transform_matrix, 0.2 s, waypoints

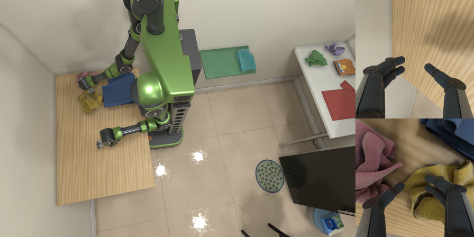R 577 -220 38, 0 0 -100, -54 84 0, 42, tips 0 -30 145, 12 29 147, -12 29 146. L 434 290 212, 61 8 -79, -78 -11 -62, 40, tips 0 29 146, 12 -28 147, -12 -28 147. Base. Camera 75 533 1524, -12 -27 -95, -99 14 9
right matrix: -0.843 -0.538 -0.002 0.577 -0.538 0.843 -0.001 -0.220 0.002 0.000 -1.000 0.038; gripper: 0.042; thumb: 0.000 -0.030 0.145; index: 0.012 0.029 0.147; middle: -0.012 0.029 0.146
left matrix: 0.132 -0.778 0.614 0.434 -0.991 -0.106 0.079 0.290 0.003 -0.619 -0.786 0.212; gripper: 0.040; thumb: 0.000 0.029 0.146; index: 0.012 -0.028 0.147; middle: -0.012 -0.028 0.147
base: 0.000 0.000 0.000

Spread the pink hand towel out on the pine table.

right matrix: -0.788 -0.616 -0.016 0.576 -0.616 0.788 0.013 -0.213 0.005 0.020 -1.000 0.034; gripper: 0.043; thumb: 0.000 -0.031 0.145; index: 0.012 0.030 0.147
left matrix: 0.132 -0.778 0.615 0.435 -0.991 -0.106 0.080 0.290 0.003 -0.620 -0.785 0.211; thumb: 0.000 0.030 0.146; middle: -0.012 -0.028 0.146
